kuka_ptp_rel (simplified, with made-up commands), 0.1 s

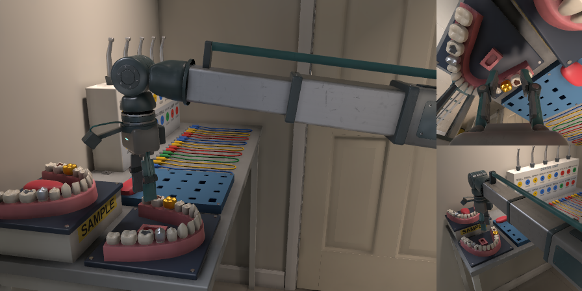R joints -4 97 159 159 0 -97 -43, 819 49 943, 0 0 -100, 73 -69 0, 41. Torso joints 584. Base. Camera 538 674 1241, 19 -94 -30, -98 -20 -1

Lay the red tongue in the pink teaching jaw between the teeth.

PTP_REL {A1 1.60, A2 -0.08, A3 8.3, A4 8.3, A5 0.04, A6 0.10, A7 -9.56}
GRIP(58.5)
